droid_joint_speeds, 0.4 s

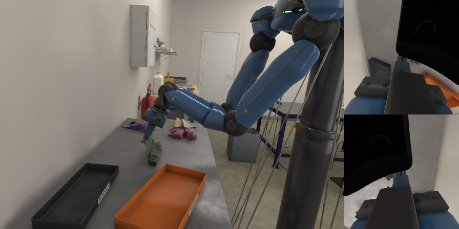R joints -8 15 101 -3 -94 -82, 589 -159 123, 37 -1 -93, 93 -2 37, 2. L joints -30 25 85 -10 -91 -63, 592 -38 122, 36 -1 -93, -93 2 -36, 2. Torso joints 756. Base. Camera 442 892 469, 4 -97 -24, -100 -6 5

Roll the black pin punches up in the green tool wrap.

[-0.01, -0.02, 0.10, 0.00, -0.07, 0.00, 0.98, -0.02, -0.03, 0.12, -0.01, -0.07, -0.01, 0.98, 0.000, 0.000, 0.000, 0.000]
